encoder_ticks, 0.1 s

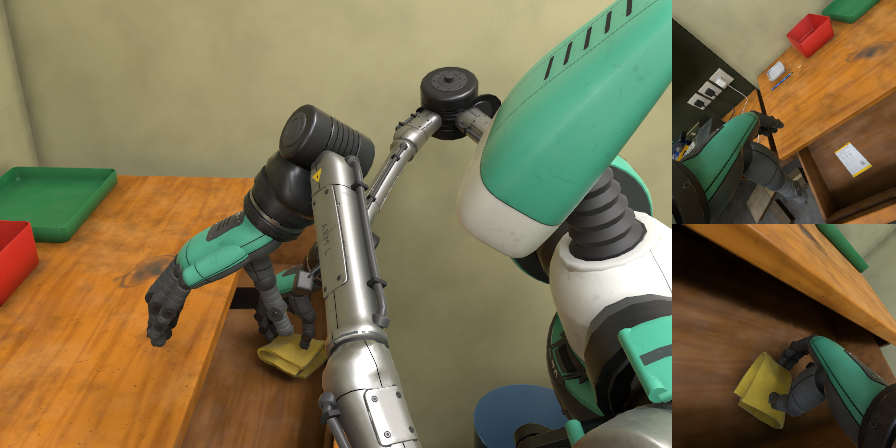R joints -30 119 47 134 54 -74 104, 533 -226 41, 0 1 -100, 90 -43 -1, 44, tips 15 16 124, 24 74 125, 6 75 125, -10 40 66, -22 39 59. L joints 132 41 -70 114 77 -101 69, 548 84 286, 0 0 -100, -100 0 0, 96, tips 15 12 123, 21 -106 124, 4 -106 125, -13 -107 122, -28 -104 102. Torso joints 38. Camera 405 631 684, 5 -89 -46, -100 -6 0
1702,3397,2581,3569,2660,1200,3226,44,15,16,124,24,74,125,6,75,125,-10,40,66,-22,39,59,3549,2511,1248,3346,2923,895,2836,96,15,12,123,21,-106,124,4,-106,125,-13,-107,122,-28,-104,102,38

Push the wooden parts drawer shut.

1750,3378,2599,3585,2713,1174,3192,31,16,28,123,24,71,125,6,72,124,-10,40,64,-21,39,57,3549,2511,1247,3346,2923,896,2836,96,15,12,123,21,-106,124,4,-106,125,-13,-107,122,-28,-104,102,38
